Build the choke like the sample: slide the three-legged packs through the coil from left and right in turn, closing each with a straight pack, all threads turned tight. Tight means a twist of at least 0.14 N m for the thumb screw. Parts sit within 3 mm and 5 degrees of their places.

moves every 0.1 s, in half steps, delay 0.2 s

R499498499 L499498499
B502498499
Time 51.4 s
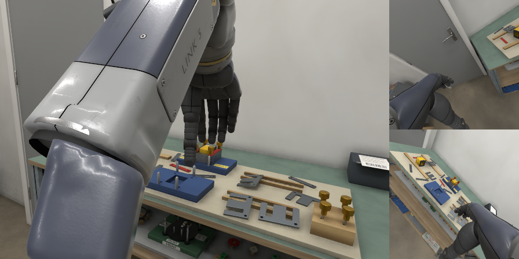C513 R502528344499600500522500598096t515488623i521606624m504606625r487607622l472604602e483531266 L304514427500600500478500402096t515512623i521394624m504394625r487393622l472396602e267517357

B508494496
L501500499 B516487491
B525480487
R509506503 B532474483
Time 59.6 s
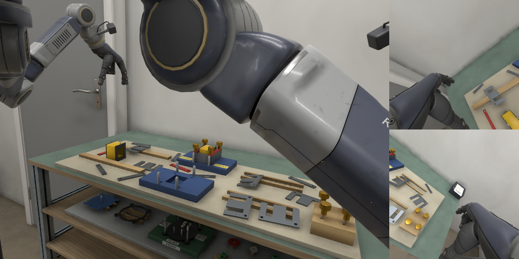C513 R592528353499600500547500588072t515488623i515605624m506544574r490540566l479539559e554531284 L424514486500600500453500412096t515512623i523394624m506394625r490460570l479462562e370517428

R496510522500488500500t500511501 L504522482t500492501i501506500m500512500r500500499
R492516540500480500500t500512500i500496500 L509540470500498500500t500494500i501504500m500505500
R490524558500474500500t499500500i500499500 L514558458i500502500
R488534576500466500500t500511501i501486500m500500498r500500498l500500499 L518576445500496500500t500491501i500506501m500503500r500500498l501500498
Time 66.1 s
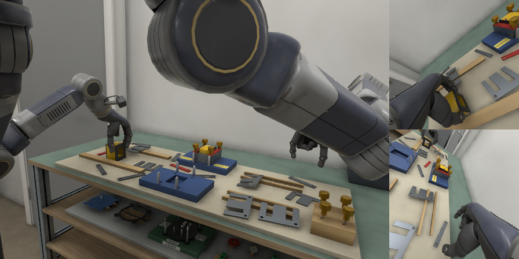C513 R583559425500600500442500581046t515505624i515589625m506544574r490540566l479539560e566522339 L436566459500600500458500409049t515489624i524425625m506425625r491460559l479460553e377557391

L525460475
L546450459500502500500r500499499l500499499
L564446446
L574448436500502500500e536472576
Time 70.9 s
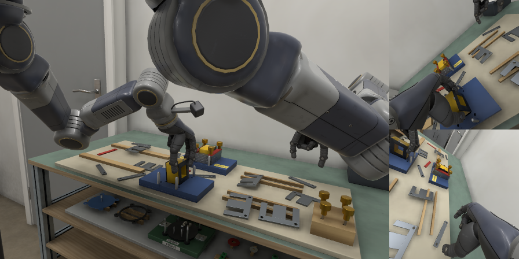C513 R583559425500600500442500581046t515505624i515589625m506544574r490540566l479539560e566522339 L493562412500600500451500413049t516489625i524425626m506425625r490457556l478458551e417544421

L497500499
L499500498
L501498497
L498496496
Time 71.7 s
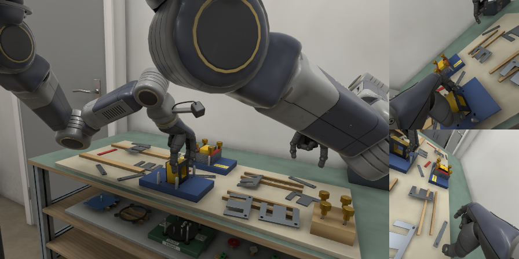C513 R583559425500600500442500581046t515505624i515589625m506544574r490540566l479539560e566522339 L493562411499600500451500413049t516489624i524425626m506425626r490457556l478458551e417544421

L496502500
L497504499t500476497
L499504498
hold
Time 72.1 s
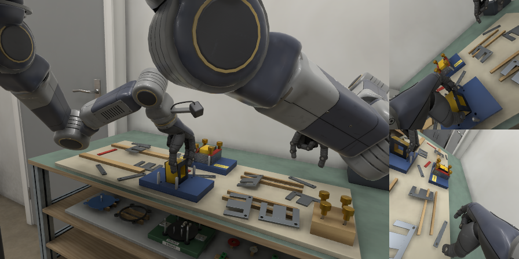C513 R583559425500600500442500581046t515505624i515589625m506544574r490540566l479539560e566522339 L492562412500600500451500413049t516489624i524425626m506425626r490457556l478458551e416544421

L497500499
L497500499
L497502499
L497502499
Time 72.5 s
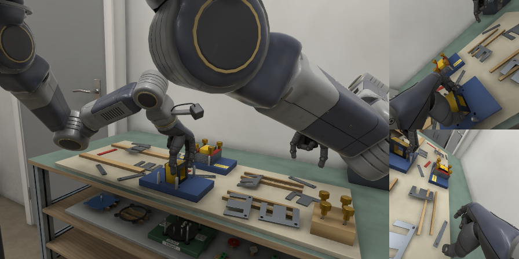C513 R583559425500600500442500581046t515505624i515589625m506544574r490540566l479539560e566522339 L492563412499600500451500413049t515489625i524425626m506425626r490457556l478458551e416545421

L497502499
L497504499
L497504499
L497504499
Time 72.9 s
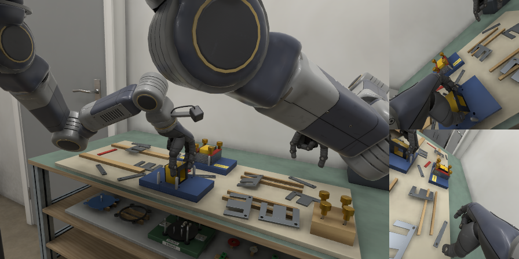C513 R583559425500600500442500581046t515505624i515589625m506544574r490540566l479539560e566522339 L492564412499600500451500413049t515489625i524425626m506425626r490457556l478458551e415545421

L496504497
L495504498
L496504500
L497506499499500503500
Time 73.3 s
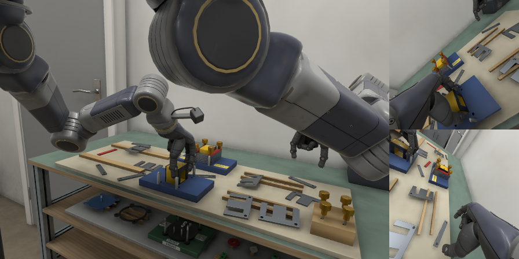C513 R583559425500600500442500581046t515505624i515589625m506544574r490540566l479539560e566522339 L492565412500600500451500413049t515489625i524425626m507425625r490457556l478458551e415546420

L497504499
L497504499497500504500
hold
hold
L497496499500500500500
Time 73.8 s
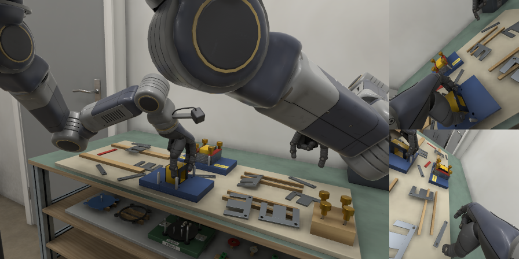C513 R583559425500600500442500581046t515505624i515589625m506544574r490540566l479539560e566522339 L493565412498600499451498413049t515489625i524425626m507425625r490457556l478458551e416545420

hold
hold
hold
Lt502476496i498512498
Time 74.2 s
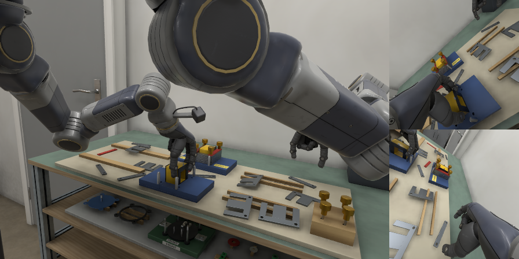C513 R583559425500600500442500581046t515505624i515589625m506544574r490540566l479539560e566522339 L493565412498600499451498413049t515489625i524425626m507425625r490457556l478458551e416545420

L497500499t501484498i498508498m500507498
Lt500496500i500502500m500502500
L497498499t500501500i500499500m500499500
Lt500502500i500498500m500497500
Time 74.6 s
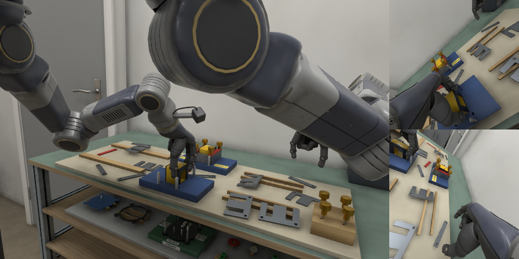C513 R583559425500600500442500581046t515505624i515589625m506544574r490540566l479539560e566522339 L493565412498600499451498413050t516490625i524425625m507425625r490457556l478458551e416545420

L497498499t500503500i500496500m500496500
Lt499504500i500493500m500493500r500500501l500500501
L497496499t499508500i500488500m500488500r500502503l501502503
L497492499t500504500r500503504l501503503
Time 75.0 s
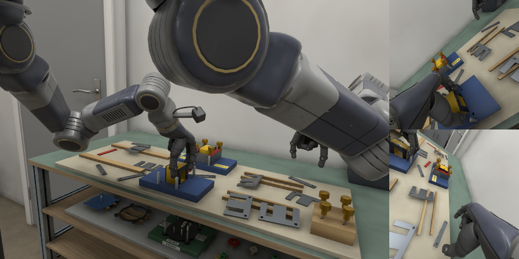C513 R583559425500600500442500581046t515505624i515589625m506544574r490540566l479539560e566522339 L493565412498600499451498413057t516493625i524421626m507421625r490457556l478458551e416545420

L498484501t500500499i500489500r500502507l500501504
L500472500i501490499l500501503
L499462498t500499500r500500504
L497458499i500501500r500500502l500500502
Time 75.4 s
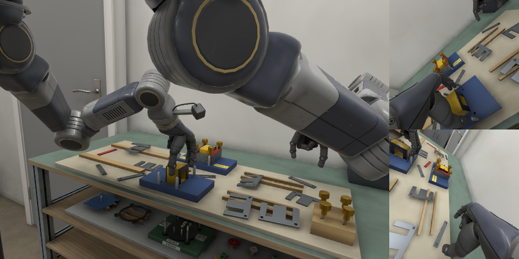C513 R583559425500600500442500581046t515505624i515589625m506544574r490540566l479539560e566522339 L492562412498600499451498413071t515496624i524410626m507411625r490460562l478461555e417545421

L497462499i500503500r500500502
L497474499l501500502
L497484499i500502500l501500502
L497492499
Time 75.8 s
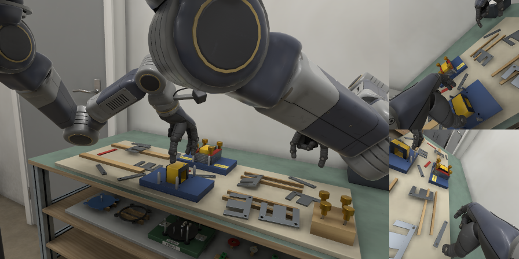C513 R583559425500600500442500581046t515505624i515589625m506544574r490540566l479539560e566522339 L493554412498600499451498413071t515496625i524410625m507410625r490460566l478461558e422541423

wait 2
Li500499500
Lt500502500i499496501m499508498
Lt500508500i496491500m498530486
Lt500513499i494487499m499541468
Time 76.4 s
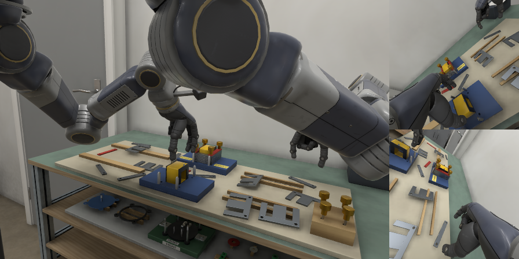C513 R583559425500600500442500581046t515505624i515589625m506544574r490540566l479539560e566522339 L493553412498600499451498413071t515496625i524410625m507411625r490460566l479461559e423541423

Lt500513498i493489498m501533457
Lm502515465
Lm501504482
hold
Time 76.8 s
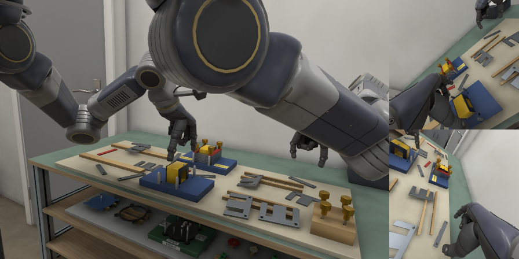C513 R583559425500600500442500581046t515505624i515589625m506544574r490540566l479539560e566522339 L493553412498600499451498413070t515510623i517395624m506455585r490460566l479461559e423541423

hold
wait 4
L508500502499500498500t500492502i500508502
L522502507498500496500t500483502i500516502
L542506511498500492500t500488502i500512502e513492502
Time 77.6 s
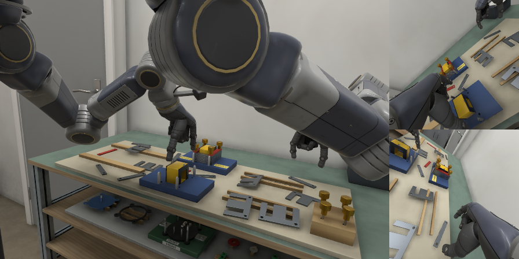C513 R583559425500600500442500581046t515505624i515589625m506544574r490540566l479539560e566522339 L493553412498600499451498413072t515512623i515395624m506457575r490460566l479461559e423541423

L564510518497498490500t500494501i500504501m500500499r500500499l500500499e520490503
L586514525495498487500t500500499i500500499r499500500l500501500e530490497
L602518530493498483500t500499499l500500501e537490494
L609518530493498483500t500499499l500500501e544488493
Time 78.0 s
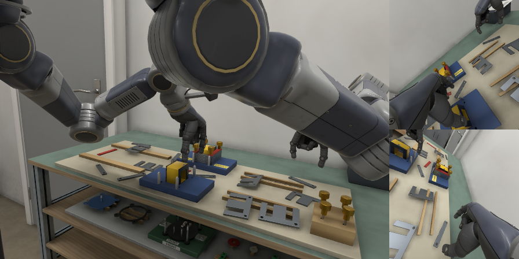C513 R583559425500600500442500581046t515505624i515589625m506544574r490540566l479539560e566522339 L502554415502600497452498412051t515499625i515408626m506457575r490460566l479461559e426539424

L606518530493498483500t500498500i500501500e545484492
L591514526493498483500t500489500i500511500m500500499r501500498l500500498
L573510522497498486500t500498500i500503500m500500501r501500500l501500500
L548508513499498489500t500493500i500507500m500500499r500500499l501500499
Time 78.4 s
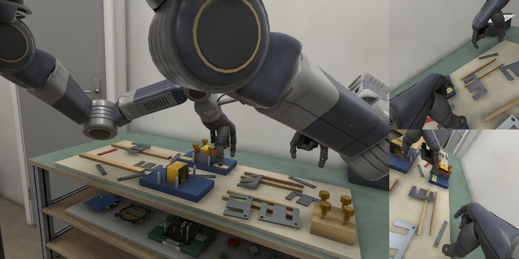C513 R583559425500600500442500581046t515505624i515589625m506544574r490540566l479539560e566522339 L527559421513599491453499412050t515497624i515409625m506457574r489460566l479461560e436536422

L527502508t500503500i500496500m500500501r500500501l500500501
L511500503500500496500
Lt500504500
hold
